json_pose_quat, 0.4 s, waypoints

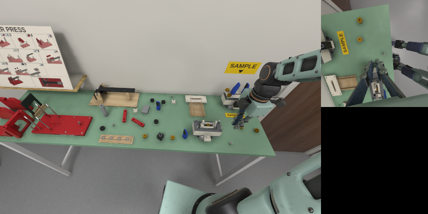R 419 -83 120, 0 0 -100, -94 -34 0, 11. Base. Camera -7 157 653, 61 18 -77, 29 -96 0
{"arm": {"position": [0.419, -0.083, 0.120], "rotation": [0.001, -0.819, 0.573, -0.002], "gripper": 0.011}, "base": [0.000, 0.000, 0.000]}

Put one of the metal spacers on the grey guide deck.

{"arm": {"position": [0.401, -0.021, 0.165], "rotation": [0.001, -0.834, 0.551, 0.001], "gripper": 0.000}}
